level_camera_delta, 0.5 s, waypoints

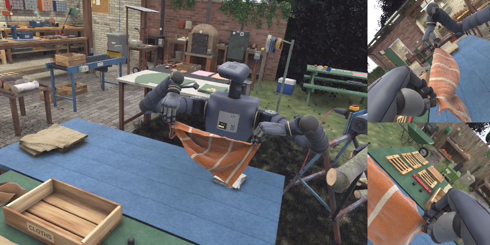R -14 483 1182, -2 99 -13, -16 -13 -98, 1, tips 12 37 124, 21 53 126, 3 53 127, -13 47 122, -28 49 109. L 346 483 1028, -45 88 13, 85 47 -25, 0, tips 15 -41 125, 21 -55 127, 4 -42 123, -12 -47 122, -27 -49 109. Base. Camera 1621, 3 38 93, 100 -9 0

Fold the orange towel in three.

R491486533499500500499t508542476i497473486m502484491r500500500l501500500 L491486532500504500501t506457473i497529486m501507495r500500500l500500500 B500500500
